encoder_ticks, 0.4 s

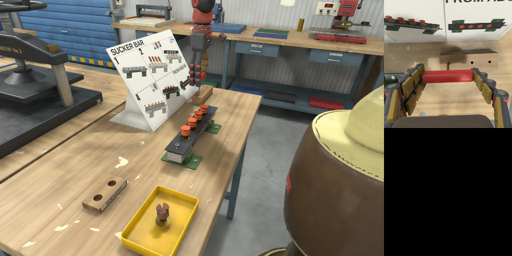R joints 34 22 29 81 0 47 -25, 547 -347 115, 0 0 -100, -15 -99 0, 88. Torso joints 256. Camera 368 554 445, 19 -83 -53, -97 -24 2
2435,2295,2383,2971,2049,2585,1761,88,256

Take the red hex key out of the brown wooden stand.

2435,2273,2367,2973,2049,2621,1761,76,256
